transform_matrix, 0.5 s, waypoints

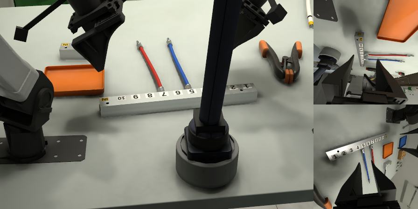R 219 -53 107, -8 64 -76, -11 76 64, 30. L 194 177 103, -3 -50 -87, 100 -4 -1, 62. Camera -638 103 578, 82 -3 -58, -4 -100 -1
right matrix: -0.991 -0.114 -0.076 0.219 -0.136 0.757 0.640 -0.053 -0.016 0.644 -0.765 0.107; gripper: 0.030
left matrix: 0.029 0.999 -0.029 0.194 0.867 -0.040 -0.497 0.177 -0.498 -0.010 -0.867 0.103; gripper: 0.062

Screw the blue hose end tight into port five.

done
